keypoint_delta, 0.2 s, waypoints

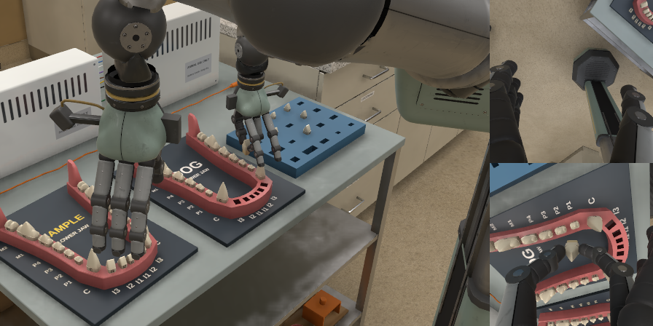R 43 759 1278, 0 100 1, 53 1 -85, 15, tips 0 -16 145, 23 93 136, 0 16 147, -23 93 137. L -107 479 642, 0 100 0, 18 0 98, 126, tips 0 76 145, 23 -74 147, 0 -74 147, -23 -74 147. Base. Camera 882, 3 54 84, 100 -5 0

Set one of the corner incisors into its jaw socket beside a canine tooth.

R493502447509500487491499511t500503499i500500500m500496498r500500500 L500500500500500500500500500 B500500500
